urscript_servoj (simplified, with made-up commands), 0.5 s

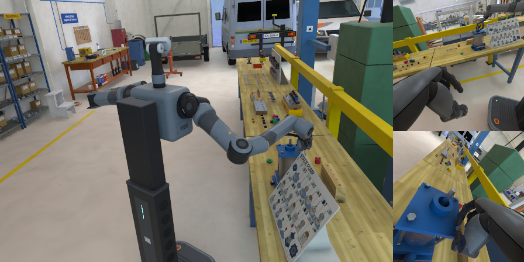R joints -21 59 27 100 79 -60 -26, 446 -584 222, 7 1 -100, 98 20 7, 4, tips 17 31 108, 25 58 109, 6 44 75, -13 41 67. L joints -39 76 34 118 124 -77 -37, 335 380 283, -33 -27 -91, -65 76 0, 15, tips 17 -24 124, 25 -69 125, 6 -44 75, -13 -40 67. Torso joints 803. Base. Camera -906 -1046 933, 70 60 -38, 63 -77 -7
right: servoj([-0.3646, 1.0229, 0.4638, 1.7441, 1.3757, -1.0498, -0.4513])
right: rq_move(245)
right: set_thumb([0.017, 0.031, 0.108])
right: set_index([0.025, 0.058, 0.109])
right: set_middle([0.006, 0.044, 0.075])
right: set_ring([-0.013, 0.041, 0.067])
left: servoj([-0.6786, 1.3325, 0.5987, 2.0575, 2.1611, -1.3455, -0.6389])
left: rq_move(214)
left: set_thumb([0.017, -0.024, 0.124])
left: set_index([0.025, -0.069, 0.125])
left: set_middle([0.006, -0.044, 0.075])
left: set_ring([-0.013, -0.040, 0.067])
set_torso([0.803])
set_base([0.000, 0.000, 0.0000])

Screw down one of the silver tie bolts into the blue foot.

right: servoj([-0.4144, 0.9324, 0.4117, 1.9074, 0.8760, -0.9991, 0.2218])
right: rq_move(255)
right: set_thumb([0.021, 0.051, 0.098])
right: set_index([0.024, 0.040, 0.098])
right: set_middle([0.006, 0.044, 0.070])
right: set_ring([-0.013, 0.041, 0.062])
left: servoj([-0.6792, 1.3325, 0.6023, 2.0573, 2.1621, -1.3486, -0.6376])
left: rq_move(213)
left: set_middle([0.006, -0.043, 0.075])
set_torso([0.802])
